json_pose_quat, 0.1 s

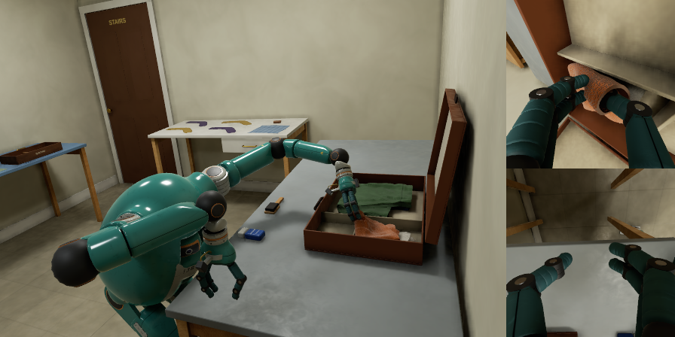R 431 -254 930, 0 -1 -100, -100 -8 0, 47, tips 0 -33 145, 12 31 147, -12 32 147. L 628 316 892, 38 -54 -75, 6 82 -57, 2, tips 0 10 146, 12 -10 147, -12 -10 148. Base. Camera 916 -888 1506, -47 82 -31, 88 46 -10
{"right": {"position": [0.431, -0.254, 0.930], "rotation": [0.004, 0.736, -0.677, 0.001], "gripper": 0.047, "thumb": [0.000, -0.033, 0.145], "index": [0.012, 0.031, 0.147], "middle": [-0.012, 0.032, 0.147]}, "left": {"position": [0.628, 0.316, 0.892], "rotation": [0.194, -0.032, 0.934, -0.298], "gripper": 0.002, "thumb": [0.000, 0.010, 0.146], "index": [0.012, -0.010, 0.147], "middle": [-0.012, -0.010, 0.148]}, "base": [0.000, 0.000, 0.000]}

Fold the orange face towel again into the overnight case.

{"right": {"index": [0.012, 0.032, 0.147], "middle": [-0.012, 0.031, 0.147]}, "left": {"position": [0.635, 0.316, 0.886], "rotation": [0.194, -0.033, 0.934, -0.298], "gripper": 0.000, "thumb": [0.000, 0.009, 0.146], "index": [0.012, -0.008, 0.147], "middle": [-0.012, -0.008, 0.147]}}
